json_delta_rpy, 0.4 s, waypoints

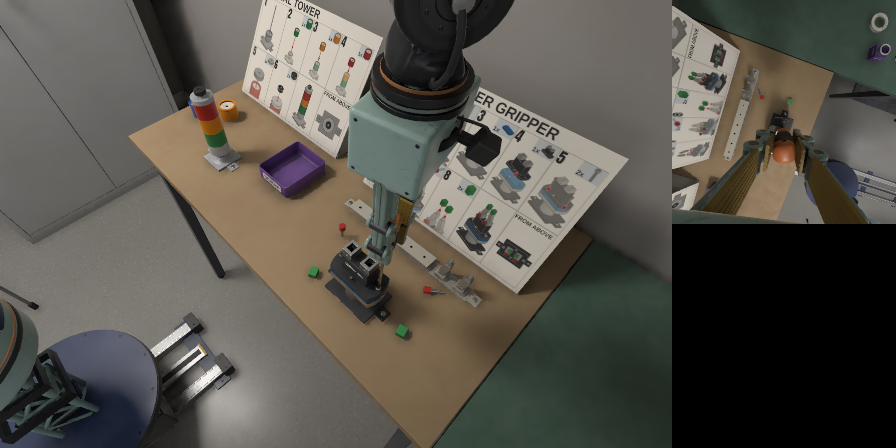R 688 -549 240, -2 1 -100, -98 -20 2, 31. Base. Camera 429 -722 687, 40 44 -80, 73 -69 -1

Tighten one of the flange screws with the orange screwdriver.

{"arm": {"position": {"x": -3.1, "y": 1.1, "z": -2.0}, "rotation": {"roll": -0.3, "pitch": -0.1, "yaw": -40.3}, "grip": 0.00}, "base": {"forward": -0.1, "left": -0.1, "turn_left": 0.0}}
